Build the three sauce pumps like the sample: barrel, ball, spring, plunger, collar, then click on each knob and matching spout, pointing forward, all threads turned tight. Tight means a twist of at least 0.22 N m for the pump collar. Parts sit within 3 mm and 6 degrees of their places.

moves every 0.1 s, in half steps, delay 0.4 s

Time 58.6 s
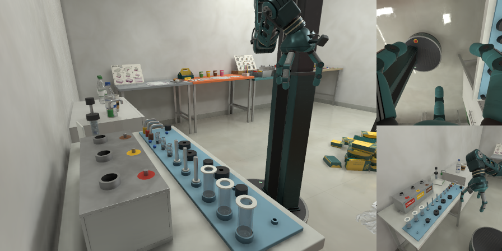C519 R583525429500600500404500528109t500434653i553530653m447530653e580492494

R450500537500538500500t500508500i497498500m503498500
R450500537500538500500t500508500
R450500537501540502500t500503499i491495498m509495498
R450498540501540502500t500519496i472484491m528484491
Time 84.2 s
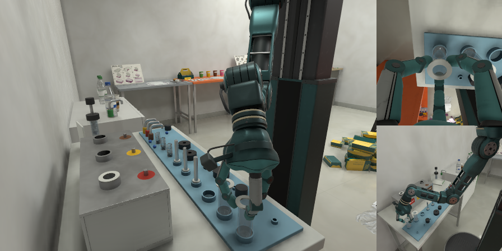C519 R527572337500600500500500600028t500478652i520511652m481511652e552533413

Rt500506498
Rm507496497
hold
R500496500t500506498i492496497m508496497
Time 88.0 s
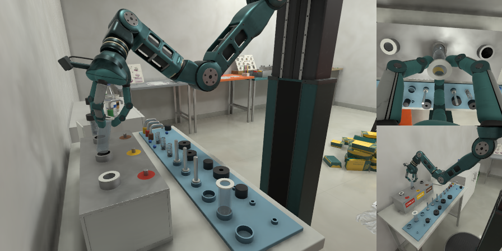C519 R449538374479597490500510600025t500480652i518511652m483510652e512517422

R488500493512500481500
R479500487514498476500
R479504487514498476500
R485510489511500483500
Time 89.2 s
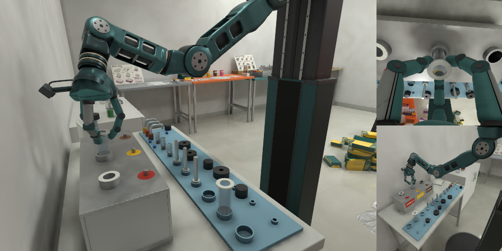C519 R446548373499600503501497600025t500480652i518511652m483510652e504506418

Ri489495495m510495495
R500500500
hold
hold
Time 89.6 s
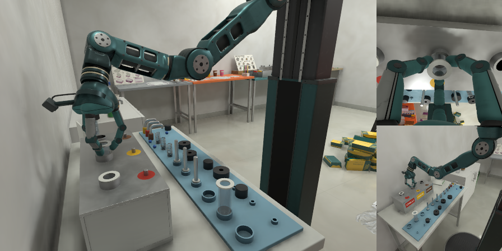C519 R446554373498600502501498600024t500480652i518511651m483510652e505508418

Rt500505498i492496496m508496496
Rt500502499i497499499m503499499
Rt500499500i501500500m499500500
Rt500499500i501501500
Rt500498500i501501500m499501500
Rt500498500i502501500m498501500
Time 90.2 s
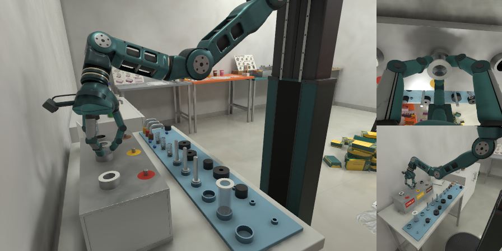C519 R446554373498600502501498600025t500479652i518511651m482510652e505508418

Rt500494500i505503500m494503500
Rt500489500i510506500m490506500
hold
hold
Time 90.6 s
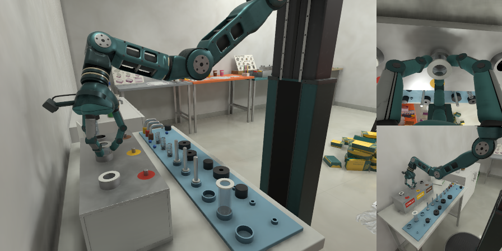C519 R446554373498600502501498600029t500477652i520512652m481511652e505508418

hold
Rm499501500
hold
hold
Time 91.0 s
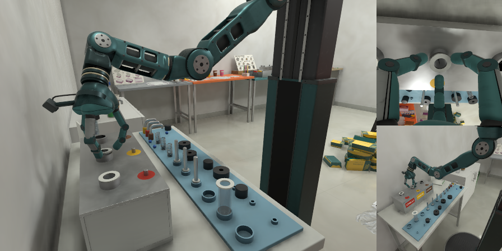C519 R446554373498600502501498600050t500467652i529517652m472516652e505508418

R512486496t500493500i505503500m494503500
R529474493500502500500
R556474484500504500500
R580486479498504499500
R597496475498504499500
R604502474501504498500
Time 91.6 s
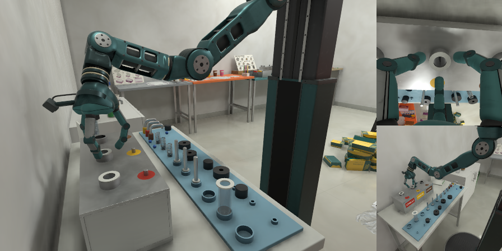C519 R447552372498600502501498600059t500462652i533519652m468519652e507509418

R605504472501506498500
R605506472499506497500
R604506474
R602508473498504499500
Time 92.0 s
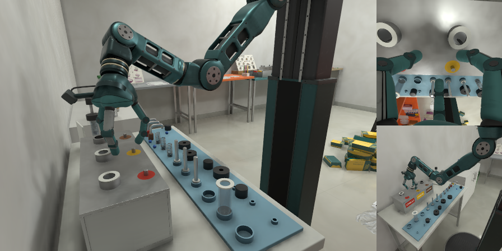C519 R464549368498600501504499600065t500459652i535520652m465520652e518520417

R602514473498506499500
R600524474499506497500
R595532475501504498500
R590538477500504500500
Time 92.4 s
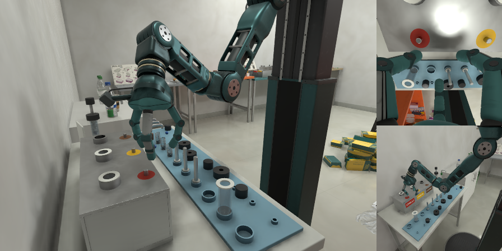C519 R486550362499600501507499600065t500459652i535520652m465520652e532528417

R578538480498504499500
R563532485498504499500
R547524487
R532518492
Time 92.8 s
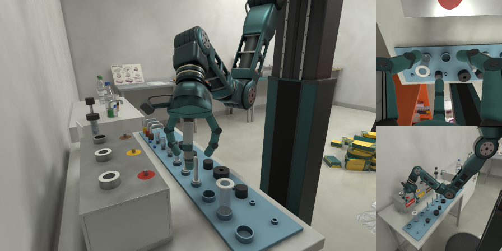C519 R506555357499600501511499599065t500459652i535520652m465520652e544533419

R517510496
R505504498
hold
hold
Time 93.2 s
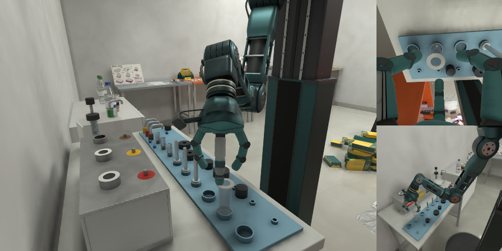C519 R518562354499600500513500599065t500459652i535520652m465520652e551536421

hold
R500500500500502500500
R500510500t500505500i496498500m505497500
R500530500t500511500i491495500m509495500
R499544502t500511500i490494500m510494500
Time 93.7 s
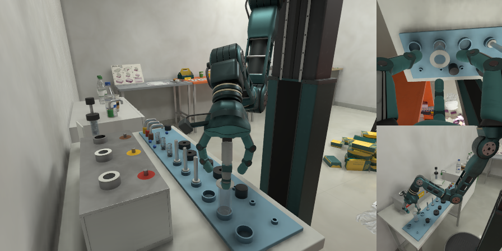C519 R519563353499600500513500599065t500459652i535520652m465520652e551536422

R499544502t500511500i491495500m510494500
R500532500t500511500i491495500m510494500
Rt500504500i496498500m503498500
Rt500503499i495497499m505497498
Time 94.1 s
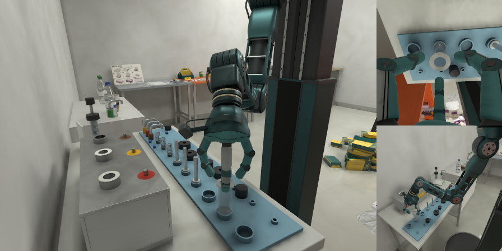C519 R519568353500600500514500599048t500468652i528516652m472516652e552537423

Rt500502500i499500500m502499500
Rt500504501i497498501m503498501
Rm502499501
Rt500501500i499500500m501499500
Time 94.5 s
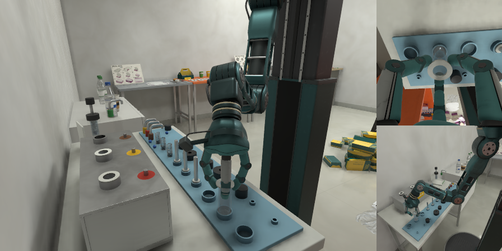C519 R519572353500600500514500599031t500477652i521512652m480512652e553537425

Rt500503498i496497497m505497497
Rt500507496i491495495m509495495
Rt500508496i490494495m510494495
hold
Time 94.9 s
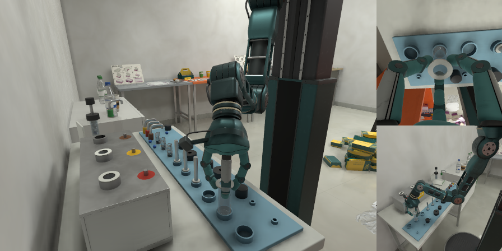C519 R519571353499600500514500599028t500479653i520512653m481511653e553537425

hold
R500484500m510494495
R497466501
R486446507
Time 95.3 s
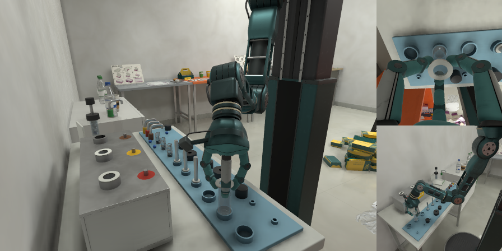C519 R519572353500600500514500599025t500480652i519511652m482510652e553537425

R471436518499500502500
R453432530498500506500
R436432538500500506500
R425438545500500506500
R420442547500500506500
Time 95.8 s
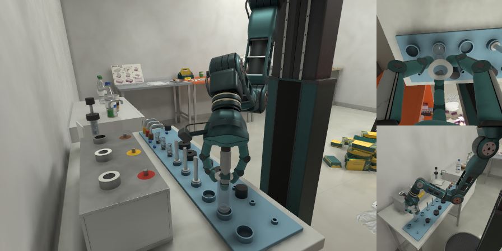C519 R518566354499600500514500599025t500480652i519511652m483510652e551537423

R418450550499500508500
R416454550499500508500
R414458551500500506500
R413462553500500506500
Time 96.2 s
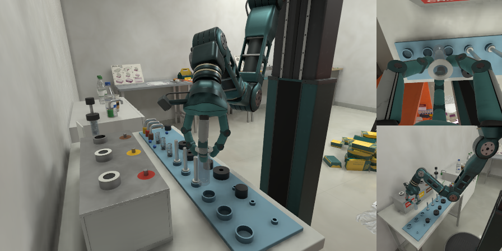C519 R504551363495600498514503599025t500480652i519511652m483510652e542533421

R412464554500500506500
R413466553499500508500
R411466552499500508500
R411472552499500508500
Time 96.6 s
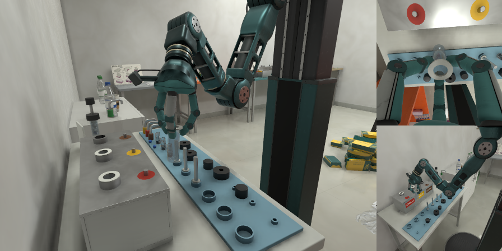C519 R487541373490599497514504599025t500480652i519511652m483510652e531529422

R410480554499500508500
R410490556499500508500
R410500554500500506500
R413506553500500506500
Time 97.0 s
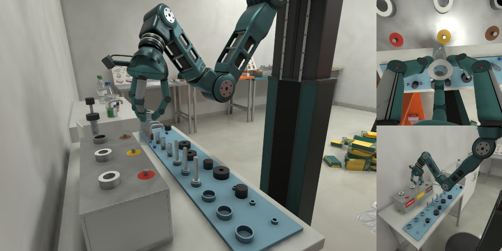C519 R468534384485599496513506599025t500480652i519511652m483510652e520524426

R422510546500500506500
R436510538498500506500
R454508528498500506500
R466504520
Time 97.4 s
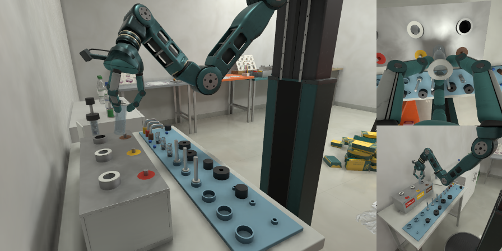C519 R450533395481598495513507599025t500480652i519511652m483510652e511519432

R483502510
hold
hold
R499510497502502501500
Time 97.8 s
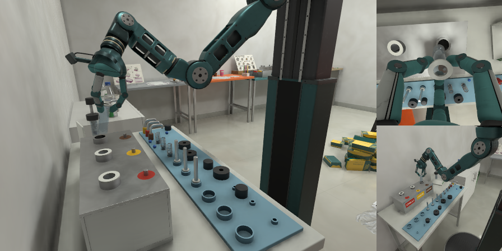C519 R437535402477597494513509599025t500480652i519511652m483510652e506516436

R499520497
R499520497
R501514498502500501500
R504506502
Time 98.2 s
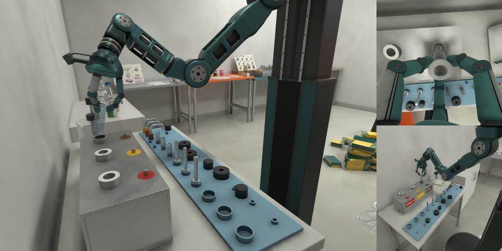C519 R436535403477597494513509599025t500480652i519511652m483510652e506516436

R507502503501500498500
R498500499503500488500i490494495m510495495
R487500495507500479500
R477502493509500473500
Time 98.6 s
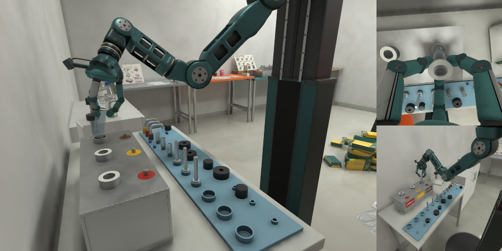C519 R436539403476597496513508599025t500480652i519511652m483510652e508517435

R477504493509500473500
R483510493508498482500
R493518497504498491500m510496496
R498534499
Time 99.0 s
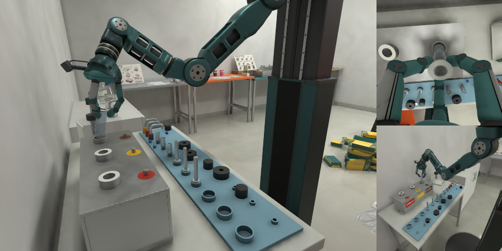C519 R435539403486599499514503599025t500480652i519511651m483510652e501510434

R499548502
R500552500
R500544500m510495495
R500532500
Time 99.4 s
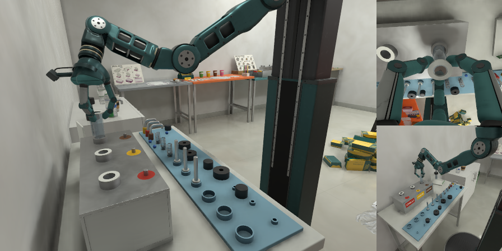C519 R432542402498600503513497599025t500480652i519511651m483510652e497504432

R500522500
R500512500
hold
hold
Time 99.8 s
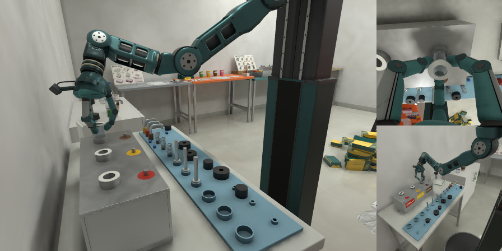C519 R432551402498600503513498599025t500480652i519511651m482510652e499506433

hold
Rt500503499i495497498m505498498
Rt500501500i499500500m501500500
Rt500499500i501500500m499500500
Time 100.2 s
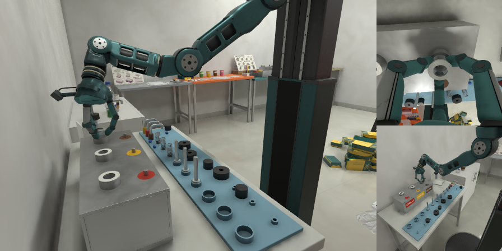C519 R432554402498600503513498599025t500480652i519511651m483510652e499507433

Rt500498500i501501500m499501500
Rt500498500i502501500m498501500
Rt500497500i502501500m498501500
Rt500491500i507504500m492504500
Rt500489500i509505500m490506500
Ri508505500
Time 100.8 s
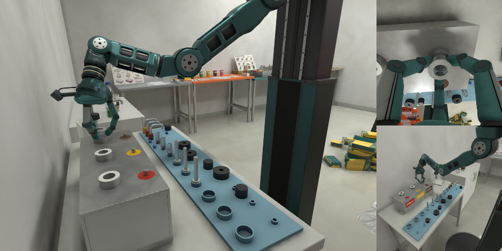C519 R432554402498600503513498599029t500478652i521512652m481511652e499507433

Ri504502500
Rt500498500
hold
hold
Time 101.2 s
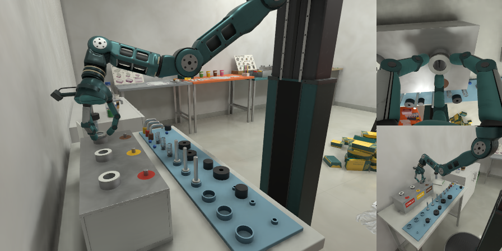C519 R432554402498600503513498599047t500468652i528516652m473516652e499507433

hold
R504488506
R508478512
R514472523
R520476534501498498500
R527480544
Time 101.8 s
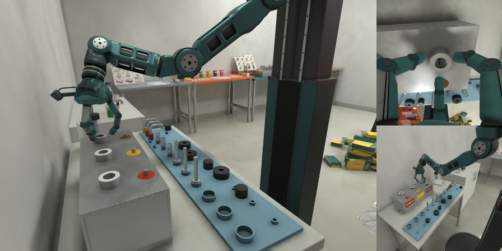C519 R432553402498600503513498599053t500465652i531518652m470517652e499507433

R528484546499498497500
R523490538498498499500
R516494528
R509498515501498498500
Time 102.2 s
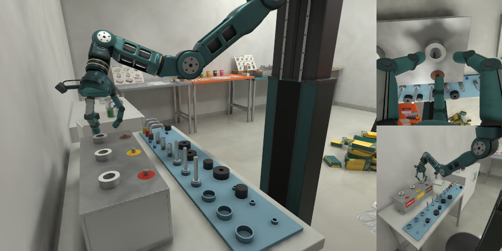C519 R435548407498600503512497599053t500465652i531518652m470517652e501510436

R502498505
hold
hold
hold
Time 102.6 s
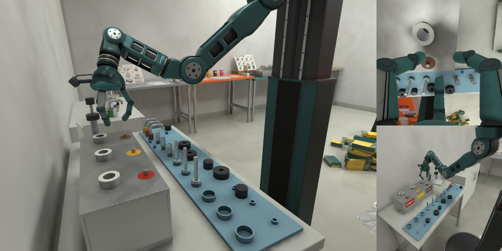C519 R440546414498600502511498599053t500465652i531518652m470517652e503513440

Rt500493502i506503502m494504502
Rt500477504i520511504m480512504
Rt500464503i533519502m467519502
Rt500461498i535520498m465520498
